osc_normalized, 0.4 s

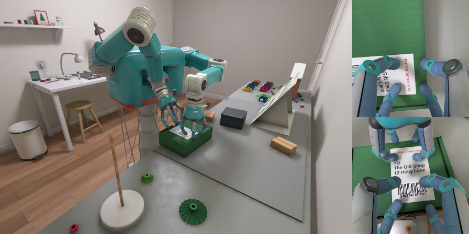R 364 -79 102, 70 0 -72, -52 -69 -50, 58, tips 0 -27 123, 26 0 123, 0 44 126, -27 0 123. L 464 -70 82, 2 0 -100, 70 71 1, 45, tips 0 29 123, 29 0 123, 0 -29 123, -30 0 123. Base. Camera 901 -561 464, -67 60 -43, 66 75 2

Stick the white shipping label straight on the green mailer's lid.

[0.035, -0.240, -0.005, 0.176, 0.392, 0.109, 0.15, 0.000, 0.000, 0.000, 0.000, 0.000, 0.000, 0.000, -0.083, -0.002, 0.000, 0.000, 0.000, 0.000, 0.000, 0.000, 0.000, 0.000, 0.000, 0.30, 0.000, 0.000, 0.000, 0.000, 0.000, 0.000, 0.000, 0.000, 0.000, 0.006, 0.000, -0.006, 0.000, 0.000, 0.000]
